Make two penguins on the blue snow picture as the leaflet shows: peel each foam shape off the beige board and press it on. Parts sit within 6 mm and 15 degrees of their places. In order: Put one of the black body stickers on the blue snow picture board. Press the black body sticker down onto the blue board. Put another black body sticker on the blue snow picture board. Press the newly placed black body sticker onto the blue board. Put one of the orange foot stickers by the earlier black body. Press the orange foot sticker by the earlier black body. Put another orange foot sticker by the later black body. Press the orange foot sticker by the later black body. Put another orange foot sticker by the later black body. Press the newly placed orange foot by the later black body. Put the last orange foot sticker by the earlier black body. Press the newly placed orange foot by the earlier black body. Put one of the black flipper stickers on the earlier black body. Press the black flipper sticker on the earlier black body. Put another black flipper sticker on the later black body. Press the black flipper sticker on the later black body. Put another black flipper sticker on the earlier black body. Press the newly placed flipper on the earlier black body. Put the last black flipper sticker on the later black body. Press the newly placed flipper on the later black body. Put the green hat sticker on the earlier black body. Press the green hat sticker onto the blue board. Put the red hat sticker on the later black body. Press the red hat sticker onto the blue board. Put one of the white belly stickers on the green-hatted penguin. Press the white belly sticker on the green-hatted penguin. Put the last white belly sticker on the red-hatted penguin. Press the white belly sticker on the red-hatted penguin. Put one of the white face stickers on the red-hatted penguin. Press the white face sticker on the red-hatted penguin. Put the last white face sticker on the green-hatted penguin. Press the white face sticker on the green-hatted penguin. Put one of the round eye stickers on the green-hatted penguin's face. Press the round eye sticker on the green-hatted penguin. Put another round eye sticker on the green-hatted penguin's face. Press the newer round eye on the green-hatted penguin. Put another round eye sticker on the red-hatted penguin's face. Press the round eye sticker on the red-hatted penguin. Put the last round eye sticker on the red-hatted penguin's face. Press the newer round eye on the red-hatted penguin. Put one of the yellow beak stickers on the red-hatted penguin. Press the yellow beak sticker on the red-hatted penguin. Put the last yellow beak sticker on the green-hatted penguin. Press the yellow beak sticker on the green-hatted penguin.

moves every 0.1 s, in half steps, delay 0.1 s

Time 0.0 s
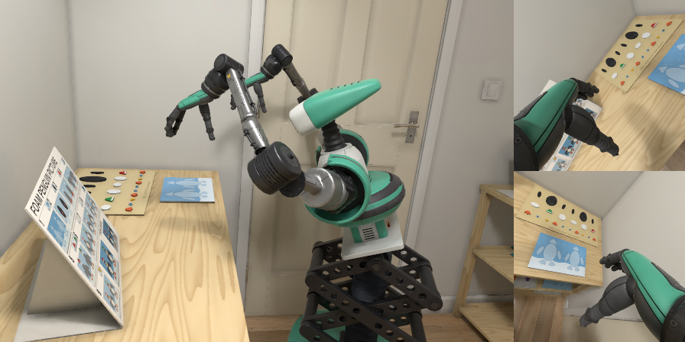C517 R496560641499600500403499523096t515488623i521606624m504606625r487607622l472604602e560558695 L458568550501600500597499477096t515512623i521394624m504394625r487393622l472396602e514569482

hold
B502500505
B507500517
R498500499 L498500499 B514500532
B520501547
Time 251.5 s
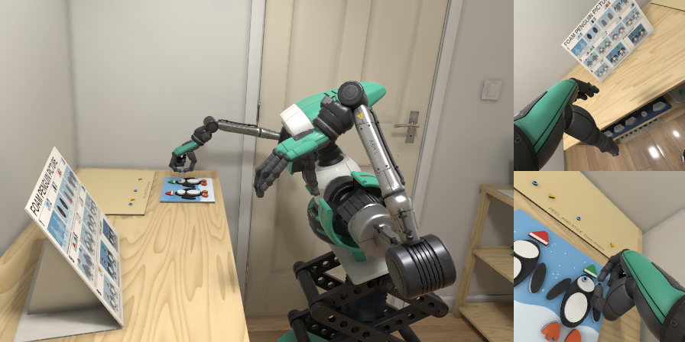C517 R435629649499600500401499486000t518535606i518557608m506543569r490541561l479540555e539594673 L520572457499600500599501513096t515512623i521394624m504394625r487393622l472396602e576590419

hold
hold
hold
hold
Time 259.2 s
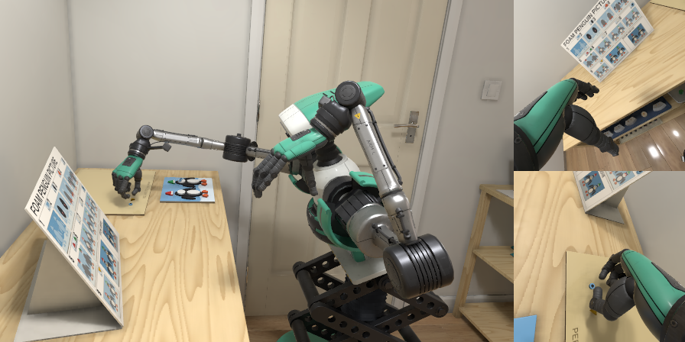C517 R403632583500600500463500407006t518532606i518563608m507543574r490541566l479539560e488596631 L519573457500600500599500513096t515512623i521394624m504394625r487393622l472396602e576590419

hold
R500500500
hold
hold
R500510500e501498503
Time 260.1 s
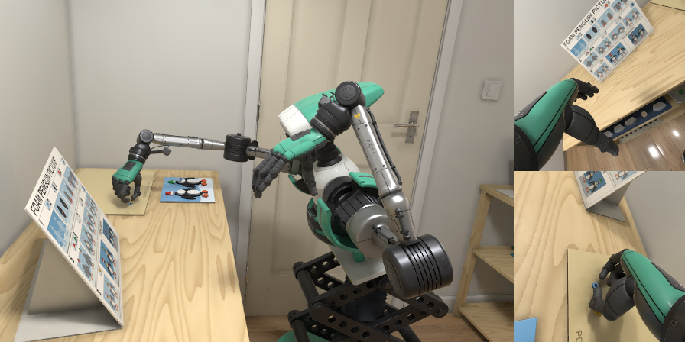C517 R403636583500600499462499407006t518532606i518563608m507543574r490541566l479539560e488597632 L519573457500600500599500513096t515512623i521394624m504394625r487393622l472396602e576590419

R500512500
R500506500
hold
hold
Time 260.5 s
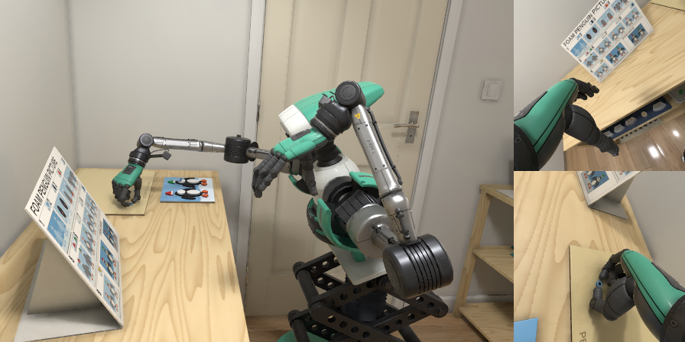C517 R403639583500600499462499407006t518532606i518563608m507543574r490541566l479539560e488598632 L519573457500600500599500513096t515512623i521394624m504394625r487393622l472396602e576590419

Rt500501500i500499500
Rt500504500i501495500
hold
Rt500504500i501495500
Ri500500499
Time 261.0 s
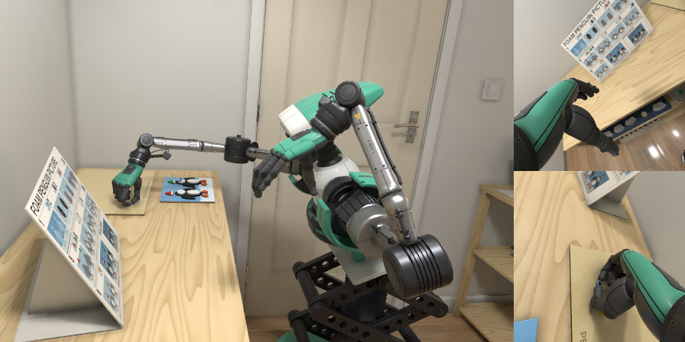C517 R403639583500600499462499407001t518535607i519559608m507543574r490541566l479539560e488598632 L519573457500600500599500513096t515512623i521394624m504394625r487393622l472396602e576590419

Rt500499500i500499500
Rt500499498i500497498m500500499r500500499l500500499
Rt500499499m500500497r500500497l501500498
R500496500t500500499i500496499l501500497
R500494500m500500497r500500497
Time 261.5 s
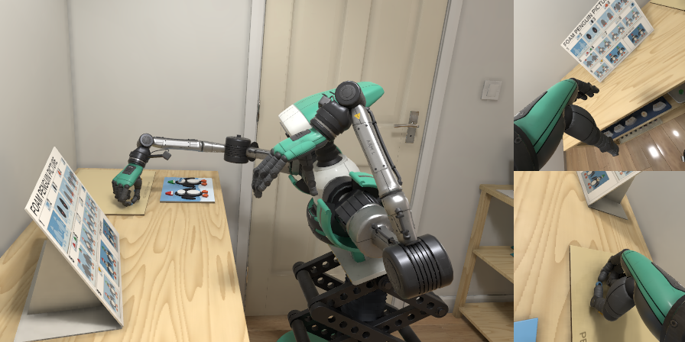C517 R403639583500600499462499407001t518534606i519557607m507543572r490541564l479539558e488598632 L519573457500600500599500513096t515512623i521394624m504394625r487393622l472396602e576590419

R500492500t500502499m500500497l500501498
R500490500t500503499r500501498
R500486500l500501499
R508478506
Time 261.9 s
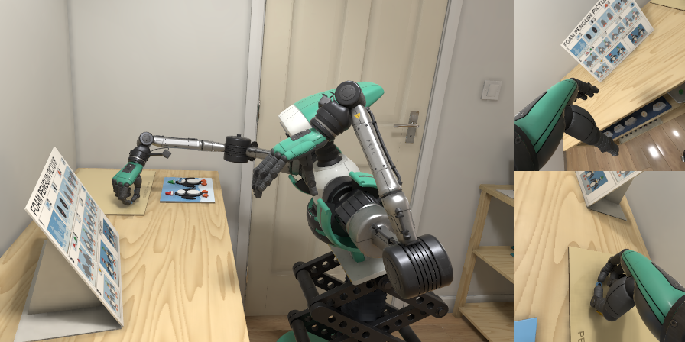C517 R403637583500600499462499407001t518534606i518557608m507543569r490541561l479540556e488597632 L519573457500600500599500513096t515512623i521394624m504394625r487393622l472396602e576590419

R518468512
R536462529
R554464544
R567472555e552490577
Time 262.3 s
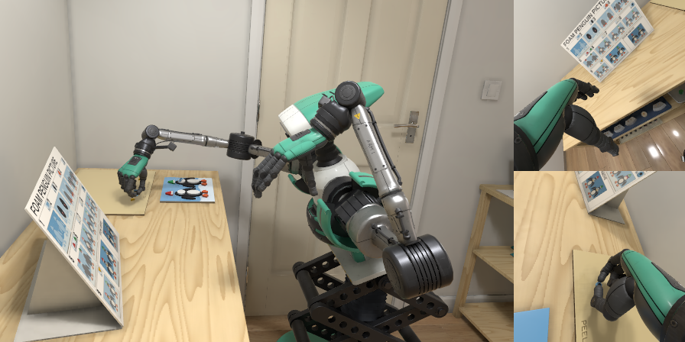C517 R408631587499600499462499407001t517534606i518557608m507543569r490541561l479540555e491596637 L519573457500600500599500513096t515512623i521394624m504394625r487393622l472396602e576590419

R570478557e559492574
R572486558e560498568
R572492558e564504563
R573498560499498497500e567504558
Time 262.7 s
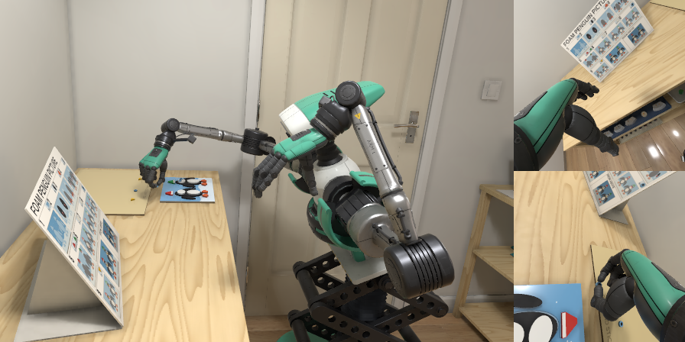C517 R423627599499600499462499408001t517534606i518557608m507543569r490541561l479540555e503594653 L519573457500600500599500513096t515512623i521394624m504394625r487393622l472396602e576590419

R573502560
R561508549
R546516536
R527516521
